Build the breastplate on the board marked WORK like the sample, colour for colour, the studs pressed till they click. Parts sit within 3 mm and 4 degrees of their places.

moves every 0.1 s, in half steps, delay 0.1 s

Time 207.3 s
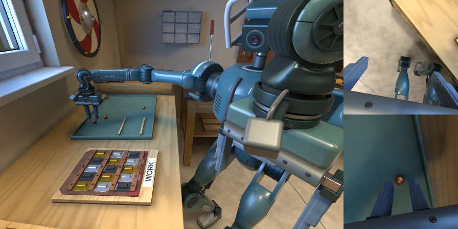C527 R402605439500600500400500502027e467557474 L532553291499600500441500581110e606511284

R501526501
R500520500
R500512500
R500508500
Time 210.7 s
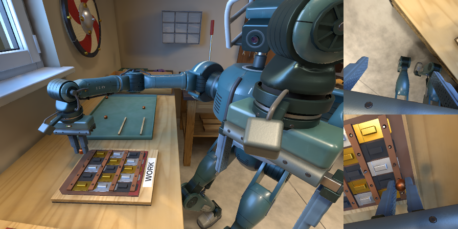C527 R426596361500600500400500503017e461554426 L532553291499600499441500581110e606510284

R503522489
hold
hold
hold
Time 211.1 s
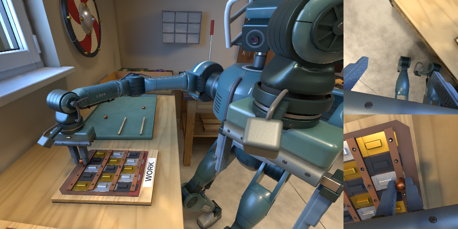C527 R427601357500600500400500503017e462556423 L532553291499600499441500581110e606510284

hold
R500502500
R500508500
R500512500
R500514500
R500512500
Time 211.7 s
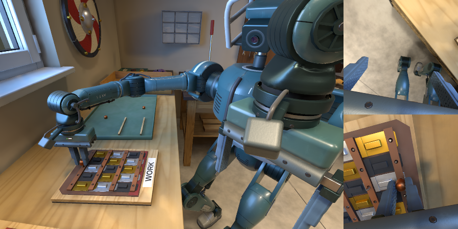C527 R427602357500600500400500502017e462556423 L532553291499600500441500581110e606510284

R500512500
R500512500
hold
hold
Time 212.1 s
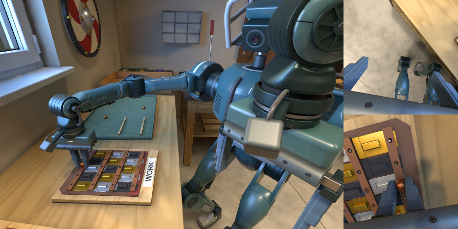C527 R427605357500600500400500502017e462557423 L532553291499600500441500581110e606510284

R500502500
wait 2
R500502500500500500510
R500502500500500500505
hold
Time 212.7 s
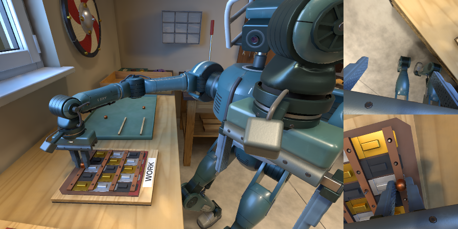C527 R427605357500600500400500503022e462558423 L532553291499600499441500581110e606510284

hold
R500494500
R500486500
R500480500
R500480500
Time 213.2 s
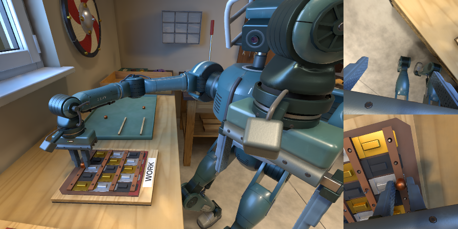C527 R427604357500600500400500503022e462557423 L532553291499600500441500581110e606510284

R500484500
hold
hold
R500500500500500500478
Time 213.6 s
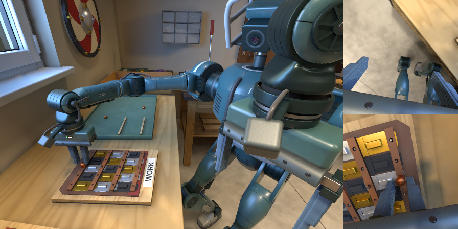C527 R427601357500600500400500503022e462556423 L532553291499600499441500581110e606510284

hold
hold
hold
hold
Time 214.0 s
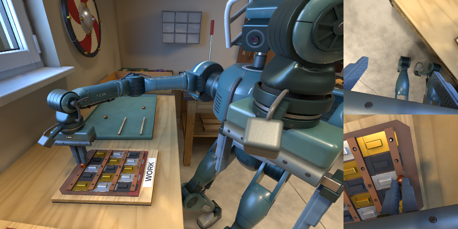C527 R427601357500600500400500502000e462556423 L532553291499600499441500581110e606510284

hold
R500502500
R500508500
R500516500
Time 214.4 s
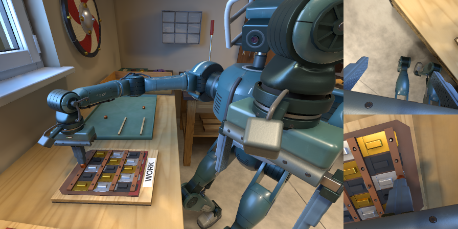C527 R427602357500600500400500502000e462556423 L532553291499600499441500581110e606510284

R499520501
R499528501
R499534501
R499538501
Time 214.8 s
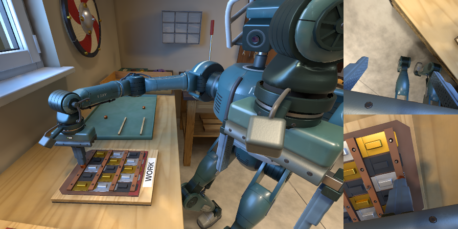C527 R427602357499600499400499502000e462556423 L533553291499600499441500581110e606510284

hold
hold
R499526501
R499514501
R499506501
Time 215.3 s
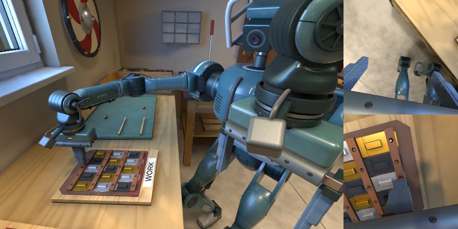C527 R427602357499600499400499502000e462556423 L533553291499600499441500581110e606510284

R499500501501500499523
R497498500
hold
hold
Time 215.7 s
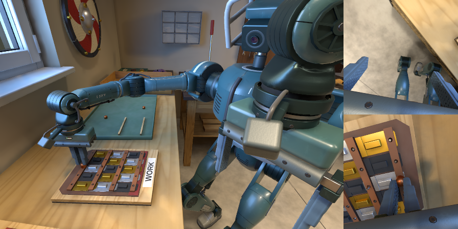C527 R427602357500600500400500503015e462556423 L532553291499600500441500581110e606511284

hold
hold
R500502500
R500508500
R500516500
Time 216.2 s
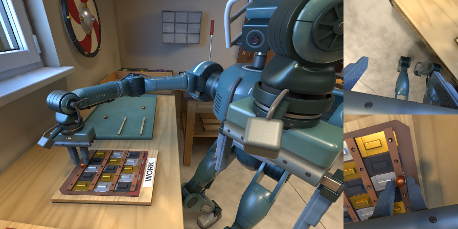C527 R427602357500600500400500502023e462556423 L532553291499600499441500581110e606510284

R500518500
R500516500
hold
hold
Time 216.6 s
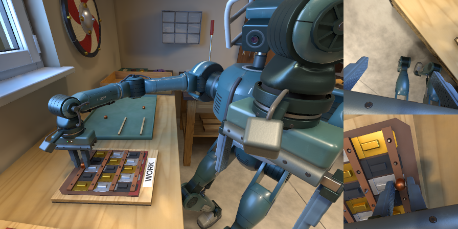C527 R427605357500600500400500502023e462558423 L532553291499600499441500581110e606510284

hold
R500500500500500500477
hold
hold
hold
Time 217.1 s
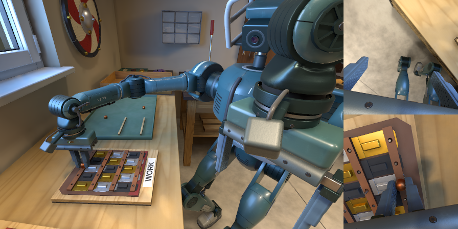C527 R427605357500600500400500502017e462558423 L532553291499600500441500581110e606510284

R499498501
R499496501
R499494501
hold
hold
R500500500
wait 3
R500500500500500500510
hold
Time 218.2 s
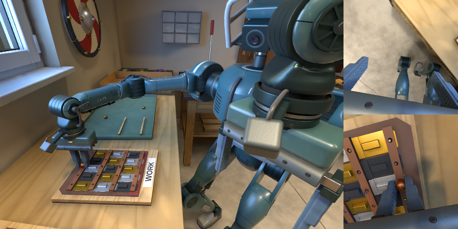C527 R427605357500600500400500502017e462558423 L532553291499600499441500581110e606510284

hold
hold
R500496500
R500484500
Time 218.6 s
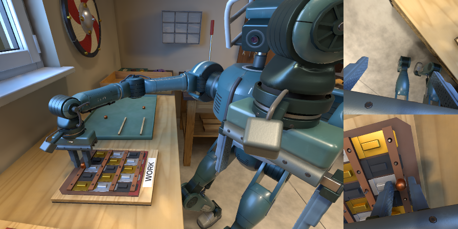C527 R427605357500600500400500502027e462558423 L532553291499600499441500581110e606510284

R499472501
R499462501
R497460511
R496462535
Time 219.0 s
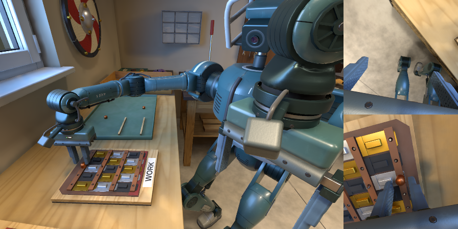C527 R427600357500600500400500502027e462555423 L532553291499600500441500581110e606510284

R489470565
R486480588
R484490600500500500500
R484496606
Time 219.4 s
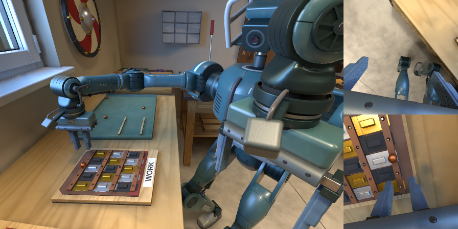C527 R424593372500600500400500502027e460553439 L532553291499600500441500581110e606510284

R484498606
R484500606
R483500605
R483500605
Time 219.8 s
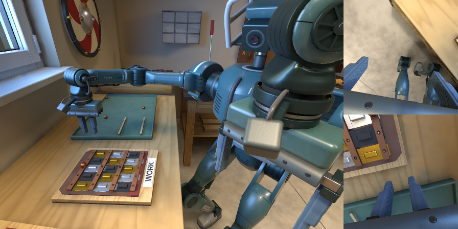C527 R421593392500600500400500502027e461554454 L532553291499600500441500581110e606510284

R484500606
R484500606
R484500606
R483500605
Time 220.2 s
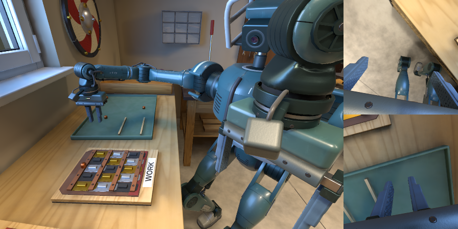C527 R418593414500600500400500502027e465554470 L532553291499600500441500581110e606510284

R483504605
R483510605
R484520600
R486532588
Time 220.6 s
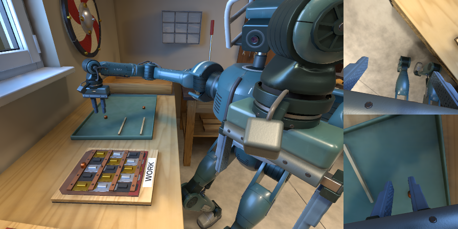C527 R414594436500600500400500502027e472555482 L532553291499600500441500581110e606510284

R489542568
R493544541
R497534517
R499518504
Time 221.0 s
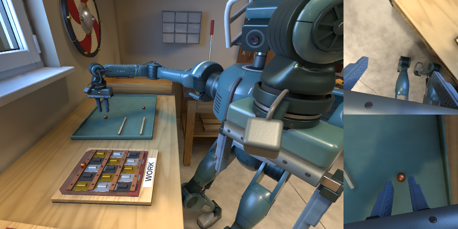C527 R412602451500600500400500502027e476556489 L532553291499600500441500581110e606510284

hold
R500500500
hold
R500502500
R503510500
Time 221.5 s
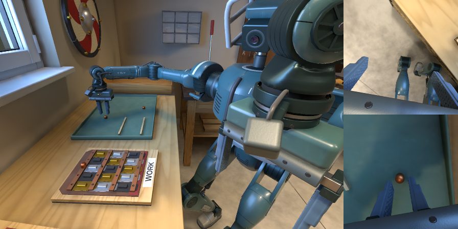C527 R412604452500600500400500502027e476556489 L532553291499600499441500581110e606510284

R504518499
R503524500
R500526500
R500520500
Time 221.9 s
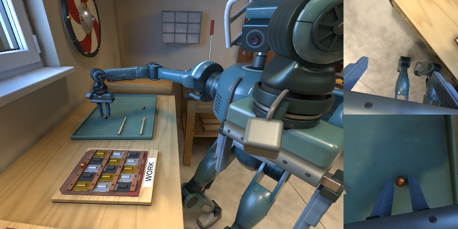C527 R412608452500600500400500502027e477557490 L532553291499600500441500581110e606510284

R500512500
hold
R500502500
R500500500500500500473
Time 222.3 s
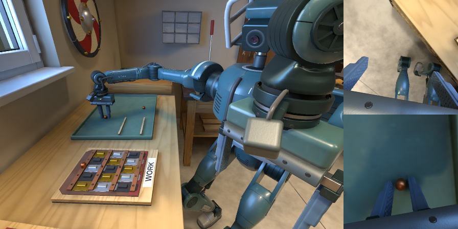C527 R412610452500600500400500502027e477557490 L532553291499600499441500581110e606510284

hold
R500500500
hold
hold
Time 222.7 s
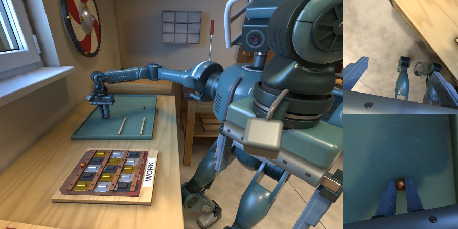C527 R412610452500600500400500502016e477557490 L532553291499600499441500581110e606510284

hold
R500492500
R500482500
R500468500
R500458497
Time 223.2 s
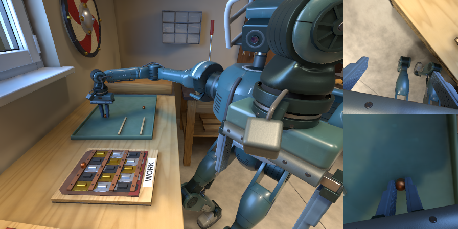C527 R412608452500600500400500502016e477557490 L532553291499600499441500581110e606510284

R506444483
R513438462
R520446432
R528464410e475490469
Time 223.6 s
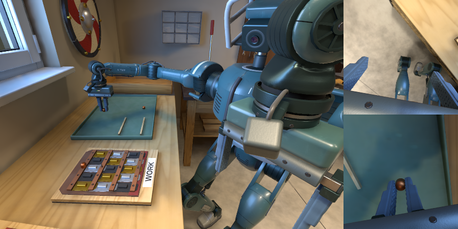C527 R414596446500600500400500503016e476555488 L532553291499600499441500581110e606510284

R534480395e472492463
R534490395e472498455
R534498393e469502449
R535500391e470500445
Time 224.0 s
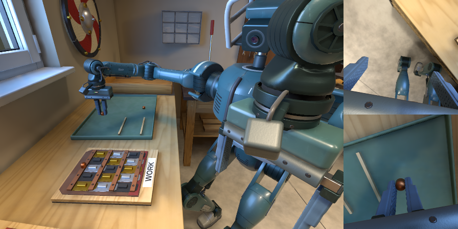C527 R421592425500600500400500503016e470554480 L532553291499600500441500581110e606510284

R534500393
R534500393
R534500393
R534500393
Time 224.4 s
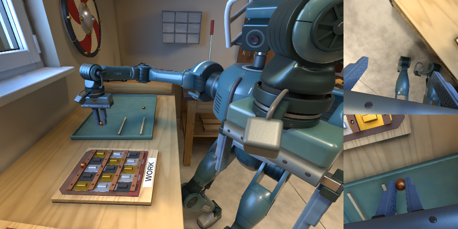C527 R428592402500600500400500503016e464554467 L532553291499600499441500581110e606510284

R534500393
R534500393
R533504394
R533508394
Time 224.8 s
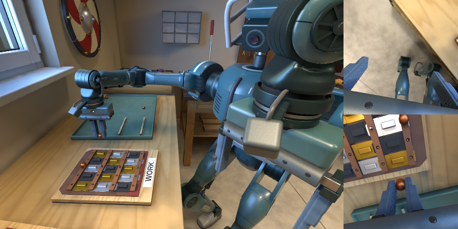C527 R435592379500600500400500503016e460555450 L532553291499600499441500581110e606510284

R531518401
R527528414
R518536442
R510534467
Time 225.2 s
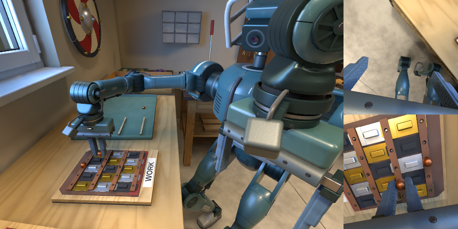C527 R442598358500600500400500502016e460556430 L532553291499600499441500581110e606510284

R503522489
hold
R500500500
hold
R500500500
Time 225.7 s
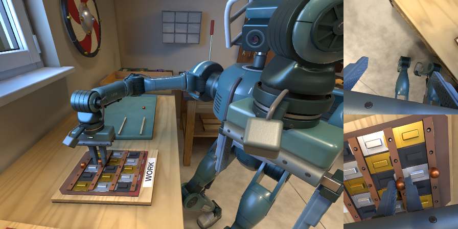C527 R442601357500600500400500503016e461558428 L532553291499600499441500581110e606510284

R500504500
R499510501
R500514503
R501516501
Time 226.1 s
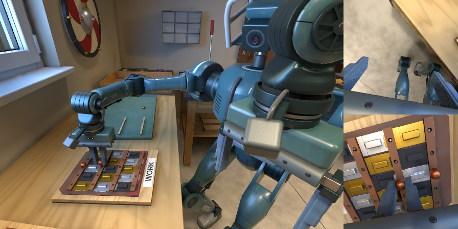C527 R442602357500600500400500503016e461558429 L532553291499600500441500581110e606510284

R500514500
R500512500
hold
hold
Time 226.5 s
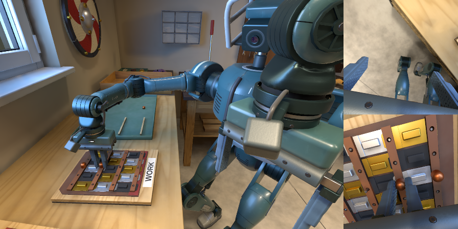C527 R442604357500600500400500503016e461559429 L532553291499600500441500581110e606510284

hold
R500502500501500499510
R500502500501500499506
R500502500500500500500
hold
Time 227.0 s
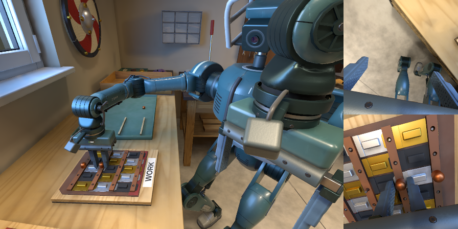C527 R442605357500600501400500502022e461559429 L532553291499600500441500581110e606510284

R500494500
R500486500
R500480500
R500480500
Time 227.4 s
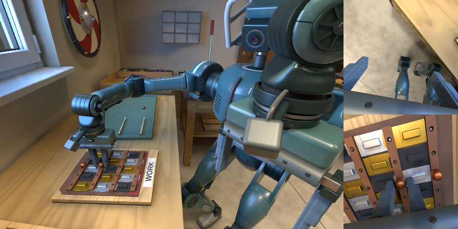C527 R442603357500600500400500503022e461559429 L532553291499600500441500581110e606510284

R500486500
hold
hold
R500500500500500500478
hold
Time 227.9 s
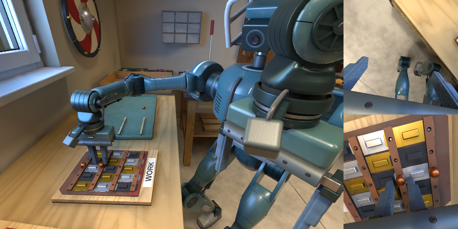C527 R442601357500600500400500503022e461558429 L532553291499600499441500581110e606510284

hold
hold
hold
hold
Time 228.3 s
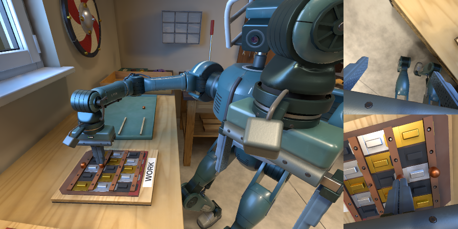C527 R442601357500600500400500503000e461558429 L532553291499600499441500581110e606510284

R500502500
R500508500
R500516500
R500522500
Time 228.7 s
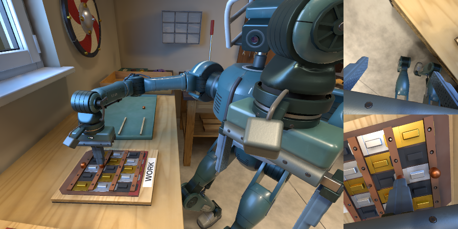C527 R442601357500600500400500503000e461558429 L532553291499600499441500581110e606510284

R500532500
R499538501
R500542500
hold
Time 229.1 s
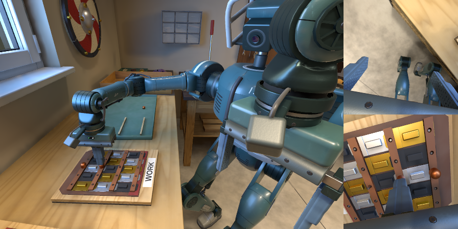C527 R442601357499600499400499503000e461558429 L533553291499600499441500581110e606510284

hold
R500530503
R499518501
R500508500
R500500500501500499523
